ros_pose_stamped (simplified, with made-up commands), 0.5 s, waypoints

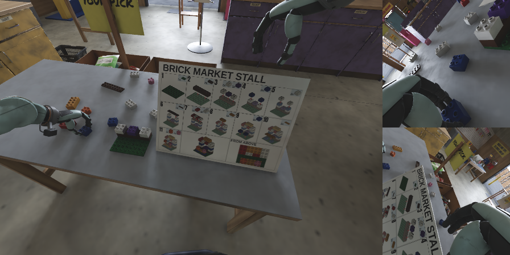R 520 -197 1122, 0 0 -100, 91 42 0, 52, tips 13 7 104, 18 71 105, 3 71 105. L 610 374 801, 0 0 -100, -89 46 0, 27, tips 13 -19 105, 18 -59 105, 3 -59 105. Base. Camera 200 -6 1272, 64 -6 -77, -7 -100 2
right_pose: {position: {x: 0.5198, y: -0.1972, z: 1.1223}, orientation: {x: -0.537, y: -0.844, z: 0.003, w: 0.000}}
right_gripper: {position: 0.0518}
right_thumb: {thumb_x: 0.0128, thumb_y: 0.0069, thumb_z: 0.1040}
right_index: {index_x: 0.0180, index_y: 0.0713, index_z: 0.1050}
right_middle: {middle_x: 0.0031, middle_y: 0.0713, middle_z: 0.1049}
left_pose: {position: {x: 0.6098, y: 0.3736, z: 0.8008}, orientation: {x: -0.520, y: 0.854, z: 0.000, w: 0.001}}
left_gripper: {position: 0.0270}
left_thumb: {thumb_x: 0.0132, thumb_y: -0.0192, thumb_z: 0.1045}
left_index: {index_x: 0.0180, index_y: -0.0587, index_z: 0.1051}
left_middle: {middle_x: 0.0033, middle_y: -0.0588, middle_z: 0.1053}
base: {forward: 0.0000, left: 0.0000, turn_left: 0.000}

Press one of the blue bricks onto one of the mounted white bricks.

right_pose: {position: {x: 0.5197, y: -0.1968, z: 1.1224}, orientation: {x: -0.537, y: -0.844, z: 0.002, w: 0.001}}
right_gripper: {position: 0.0519}
right_thumb: {thumb_x: 0.0127, thumb_y: 0.0076, thumb_z: 0.1039}
right_index: {index_x: 0.0180, index_y: 0.0714, index_z: 0.1050}
right_middle: {middle_x: 0.0030, middle_y: 0.0715, middle_z: 0.1050}
left_pose: {position: {x: 0.6168, y: 0.3257, z: 0.8595}, orientation: {x: -0.541, y: 0.841, z: 0.022, w: 0.005}}
left_gripper: {position: 0.0112}
left_thumb: {thumb_x: 0.0152, thumb_y: -0.0458, thumb_z: 0.0954}
left_index: {index_x: 0.0169, index_y: -0.0405, index_z: 0.0991}
left_middle: {middle_x: 0.0035, middle_y: -0.0477, middle_z: 0.1013}
